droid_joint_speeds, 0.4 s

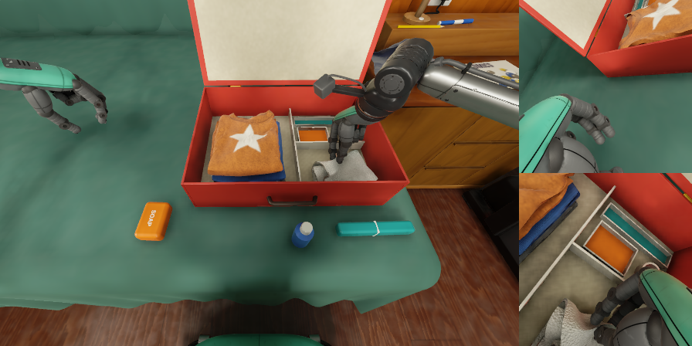R joints 103 52 -79 104 69 -82 51, 592 -185 64, -39 0 -92, 92 0 -39, 0, tips 13 39 124, 24 51 125, 0 56 125, -10 43 56, -22 42 51. L joints 85 75 -49 93 102 -68 -34, 618 359 148, 0 0 -100, -69 73 0, 34, tips 15 -23 125, 24 -71 125, 7 -72 126, -10 -40 66, -22 -39 59. Torso joints 22. Base. Head 0 27. Camera 294 0 437, 56 0 -83, 0 -100 0

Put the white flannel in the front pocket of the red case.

[-0.02, 0.02, 0.00, 0.03, -0.07, 0.05, 0.05, 1.00, 0.000, 0.000, 0.000, 0.000, 0.000, 0.000, 0.000, 0.000, 0.000, 0.000, 0.000, 0.000, 0.000, 0.000, 0.000, 0.00, 0.00, 0.00, 0.00, 0.00, 0.00, 0.00, 0.65, 0.000, 0.000, 0.000, 0.000, 0.000, 0.000, 0.000, 0.000, 0.000, 0.000, 0.000, 0.000, 0.000, 0.000, 0.000, 0.000, 0.000, 0.000, 0.000, 0.00, 0.00]
